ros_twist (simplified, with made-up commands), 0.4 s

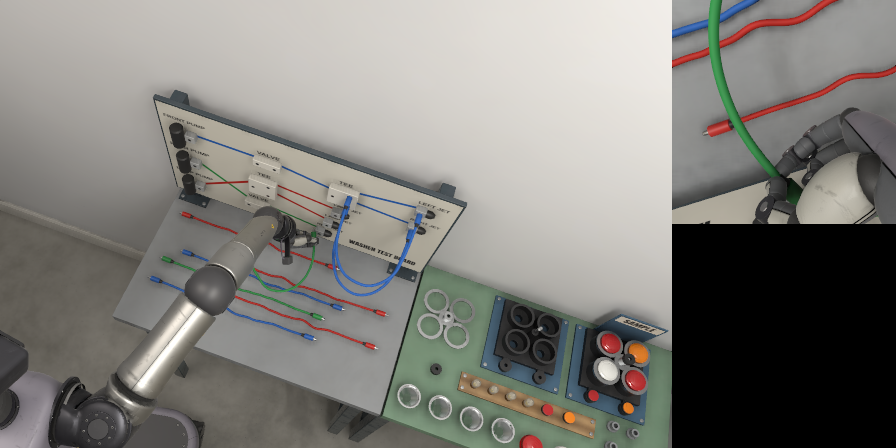R 583 -466 96, 23 -89 -39, 12 42 -90, 0, tips 15 31 90, 16 46 91, 5 38 53, -8 36 47. Base. Camera -23 -455 1443, 45 -3 -89, 15 -98 11

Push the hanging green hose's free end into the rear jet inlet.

twist: {linear: {x: 0.006, y: -0.005, z: 0.000}, angular: {x: 0.00, y: 0.00, z: 0.00}}
gripper: {position: 0.000}
thumb: {thumb_x: 0.000, thumb_y: 0.000, thumb_z: 0.000}
index: {index_x: 0.000, index_y: 0.000, index_z: 0.000}
middle: {middle_x: 0.000, middle_y: 0.000, middle_z: 0.000}
ring: {ring_x: 0.000, ring_y: 0.000, ring_z: 0.000}
cmd_vel: {linear: {x: 0.000, y: 0.000}, angular: {z: 0.000}}
